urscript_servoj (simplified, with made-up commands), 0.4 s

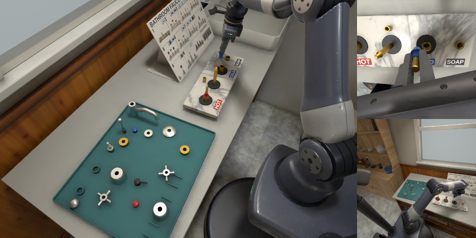R joints 43 46 62 8 69 -66, 498 -362 176, 14 6 -99, 35 -94 -1, 12. Torso joints 498. Base. Camera 250 404 749, 31 -50 -81, -86 -51 -2
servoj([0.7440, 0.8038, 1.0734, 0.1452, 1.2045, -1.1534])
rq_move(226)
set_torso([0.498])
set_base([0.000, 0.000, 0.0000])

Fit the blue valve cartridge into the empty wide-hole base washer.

servoj([0.7798, 0.8977, 1.0760, 0.1470, 1.1085, -1.1950])
rq_move(254)
set_base([0.000, 0.000, 0.0001])
